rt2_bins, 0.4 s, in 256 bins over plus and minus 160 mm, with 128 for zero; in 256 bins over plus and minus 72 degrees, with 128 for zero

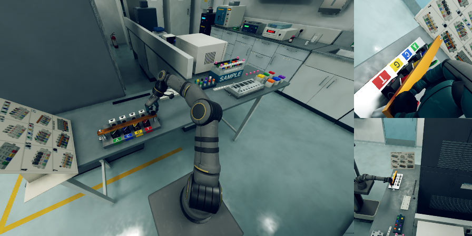R 532 18 104, 2 -1 -100, -4 100 -1, 15, tips 12 20 104, 13 58 106, 5 36 62. Base. Camera 12 122 584, 62 -31 -72, -45 -89 0

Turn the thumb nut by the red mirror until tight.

0 128 127 128 129 129 43 255 130 148 121 131 109 120 128 128 125 128 128 128
